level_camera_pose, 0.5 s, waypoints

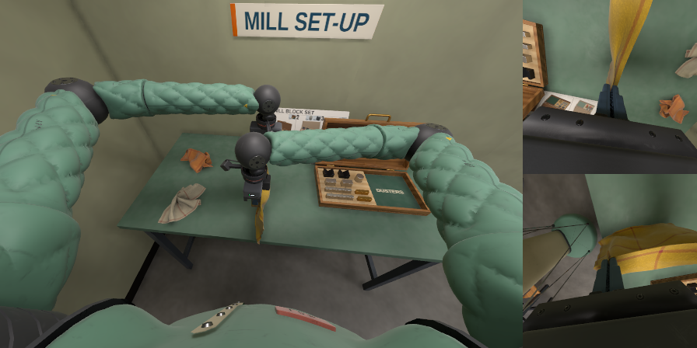R -19 478 320, 0 100 0, 10 0 99, 2. L 16 457 543, 0 100 1, -100 0 9, 3. Base. Head 3 47. Camera 1586, 0 74 67, 100 0 0
R495619330500600500510500599002 L504614386500600501400500509003 B500500500 E500500

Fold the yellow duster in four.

R506629329500600500510500599000 L516624385500600501400500510000 E501499
